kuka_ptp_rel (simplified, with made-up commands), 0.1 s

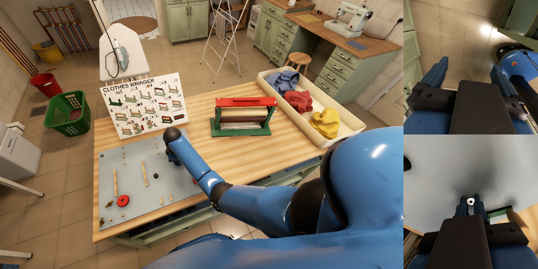R joints -19 21 78 0 -100 -41, 540 -58 840, 0 0 -100, 87 -49 0, 16. L joints 62 26 71 0 -97 -62, 321 669 842, 0 0 -100, 0 -100 0, 94. Torso joints 706. Base. Head -21 52. Camera 100 -26 1624, 57 -21 -79, -35 -94 0

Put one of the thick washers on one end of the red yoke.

R: PTP_REL {A1 0.21, A2 -0.08, A3 1.38, A4 0.18, A5 -1.16, A6 -0.16}
R: GRIP(9.3)
L: PTP_REL {A1 0.01, A2 -0.03, A3 0.05, A4 0.00, A5 -0.01, A6 -0.01}
